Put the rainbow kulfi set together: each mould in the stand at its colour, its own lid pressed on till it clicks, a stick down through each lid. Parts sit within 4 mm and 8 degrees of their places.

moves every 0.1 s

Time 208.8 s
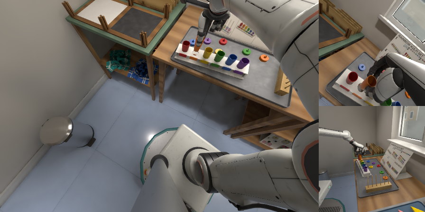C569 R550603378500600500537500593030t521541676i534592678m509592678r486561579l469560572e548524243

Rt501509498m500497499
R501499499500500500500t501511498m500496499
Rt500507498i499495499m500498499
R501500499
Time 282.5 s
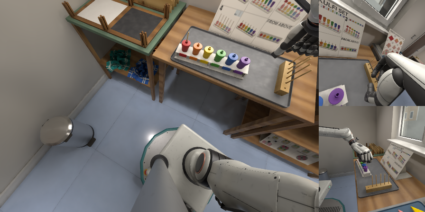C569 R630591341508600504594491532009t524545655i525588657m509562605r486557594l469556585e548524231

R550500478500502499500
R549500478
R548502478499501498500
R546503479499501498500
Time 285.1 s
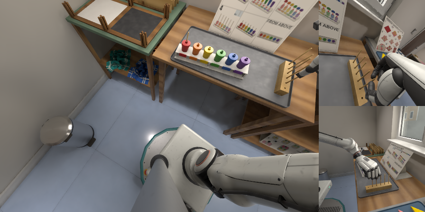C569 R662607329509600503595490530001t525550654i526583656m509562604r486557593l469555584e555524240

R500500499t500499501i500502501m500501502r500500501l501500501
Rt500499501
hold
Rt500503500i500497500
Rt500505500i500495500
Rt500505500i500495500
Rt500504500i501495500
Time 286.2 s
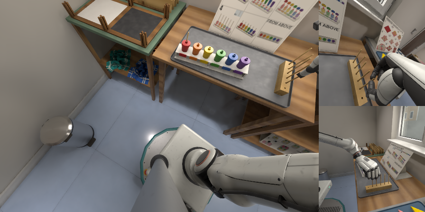C569 R662607329509600503595490530000t524554655i526578657m509562605r486557594l470556584e555524240

Rt500503499i500497499
Rm500500495r500500496l501501496
Rm500500496r500501496l501501497
Rm500500496l500501497
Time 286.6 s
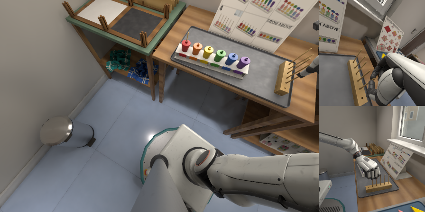C569 R662607329509600503595490530000t524554654i526577657m509562598r486557588l470557579e556524240

Rm500500497r500501497
R499497500r499501498
R499486500
R499472500
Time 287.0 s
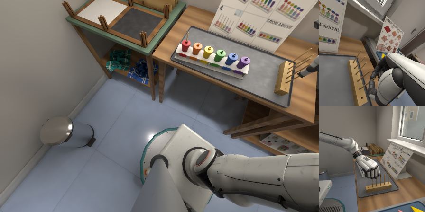C569 R662606329509600503595490530000t524554654i526577657m509562596r486558585l469557577e555524240

R497461500
R493457502
R484459507
R475465511499499500500
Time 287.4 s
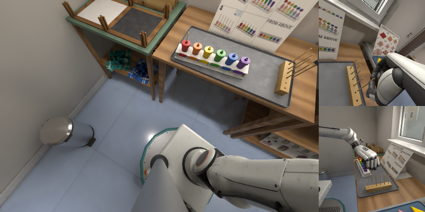C569 R658588330509599504595490530000t524554654i526578657m509562596r486558585l469557577e553524237

R465472515
R458479518500499500500
R453484521500498501500
R451490522
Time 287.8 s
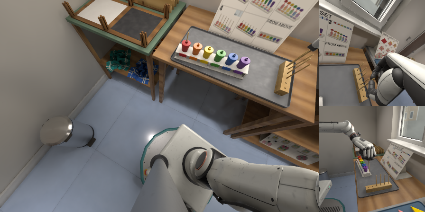C569 R644578337510599504595489531000t524554654i526578657m509562596r486558585l469557577e549524234

R450495522
R448498523500498501500
R449500523
R449501523
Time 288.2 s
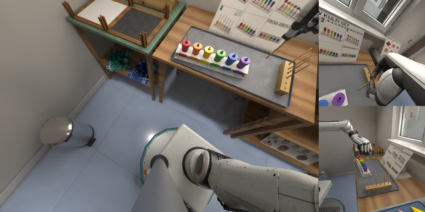C569 R620576348511599504594489533000t524554654i526578657m509562596r486558585l469557577e549524233

R449502522500498501500
R448501523
R449500523500498502500
R449501523499498502500
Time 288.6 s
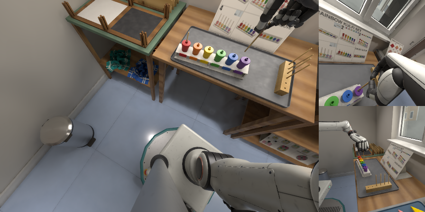C569 R598576358511599504593489534000t524554654i526578657m509562596r486558585l469557577e549524237

R449502522
R449501522500498501500
R449501522
R449502522
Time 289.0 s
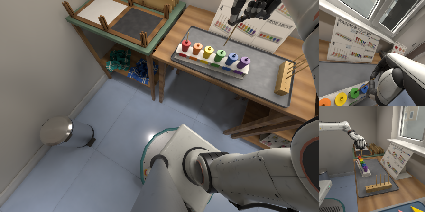C569 R578576366511599504593489536000t524554654i526578657m509562596r486558585l469557577e548525245

R451503522500499501500
R453505521
R461509517
R472511513500499502500
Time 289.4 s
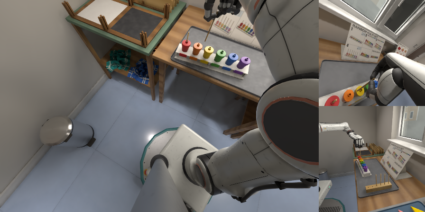C569 R555578376511599504592489537000t524554654i526578657m509562596r486558585l469557577e543527256

R486507506
R496502502500499501500
hold
R500500499
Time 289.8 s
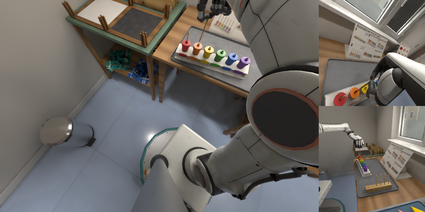C569 R552580378510599503592490538000t524554654i526578657m509562596r486558585l469557577e542528259

hold
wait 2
R501499498
hold
R501499499
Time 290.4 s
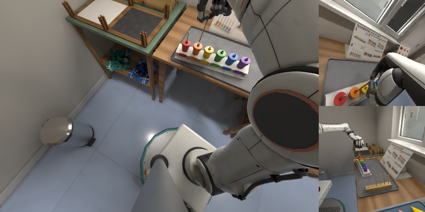C569 R552580378509600504592490538000t524554654i526578657m509562596r486558585l469557577e542528258

hold
hold
R501503499t501502499
R502507499
R502508500
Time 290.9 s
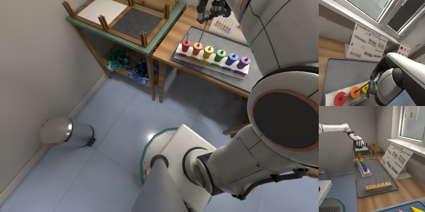C569 R552582378509600503592490538000t525554654i526577657m509562596r486558585l469557577e542528258

R502506500
R501505499
R500504498
R500502499
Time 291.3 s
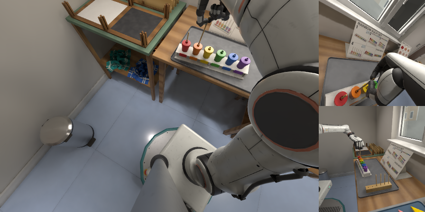C569 R552585378509600503592490538000t525554654i526577657m509562596r486558585l469557577e542528258

hold
hold
hold
R500504498
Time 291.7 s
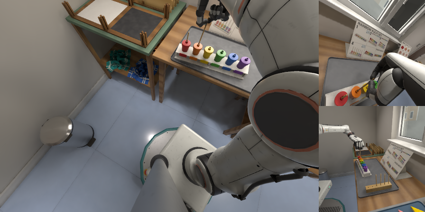C569 R552585378509599503592490538000t525554654i526577657m509562596r486558585l469557577e542528258

R500511498
R499518498501500499500
R499522498
R498525498501500499500
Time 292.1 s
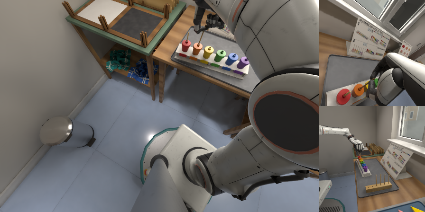C569 R552594378511599504592489538000t525554654i526577657m509562596r486558585l469557577e542528258

R499526498501500498500
R499523499
R500519499
R500512499
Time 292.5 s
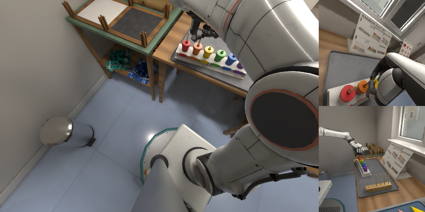C569 R552603378512599505592487538000t525554654i526577657m509562596r486558585l469557577e542528259

R500508498
R500503499
hold
hold
hold
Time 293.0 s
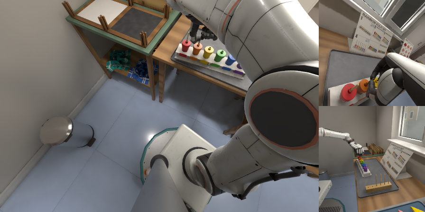C569 R551605378512599505592487538000t525554654i526577657m509562596r486558585l469557577e542528259

Rt500501500i500499500
R501500499t500501500i500499500
Rt500499500i500501500
R500498499t500498500i500502500
R500488499t500497500i500503500
R501478499t500497500i499503500
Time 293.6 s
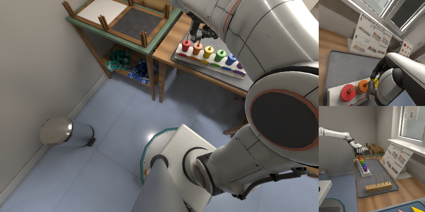C569 R551602378512599505592487538000t524552655i526580657m509562596r486558585l469557577e542528259

R507474496t500492500i499509500m500500503r500500503l500500502
R516477493t500494500r500501504
R530482489m500500503r500501505l500500502
R541488484m499500507r500500503l501500502
